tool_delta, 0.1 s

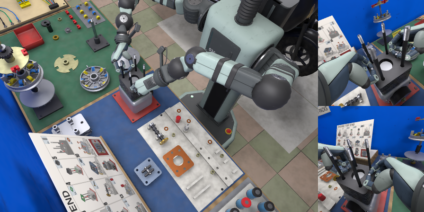R -91 712 538, 52 58 -63, -77 -1 -64, 0, tips 15 30 91, 16 47 92, 6 37 56, -8 35 50. L -50 715 479, -28 87 41, 83 1 55, 0, tips 15 -29 90, 16 -46 92, 5 -36 57, -8 -35 51. Base. Camera 880, 3 88 48, 100 -4 0

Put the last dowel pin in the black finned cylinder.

R498500501t500504499i501496498m500500500r500500500 L499500501t501497499i500503499m500500501r500500500 B500500500
